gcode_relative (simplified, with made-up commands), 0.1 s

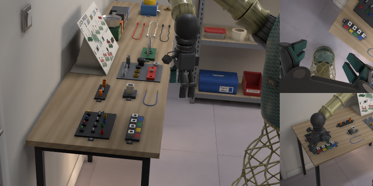R 594 3 261, 0 0 -100, -18 -98 0, 112. Base. Camera 1312 1313 962, -35 -83 -44, -93 37 5

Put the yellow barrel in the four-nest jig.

G91 G1 X10.4 Y-17.9 Z-9.8 A-0.2 B0.3 C-0.9 S111.9
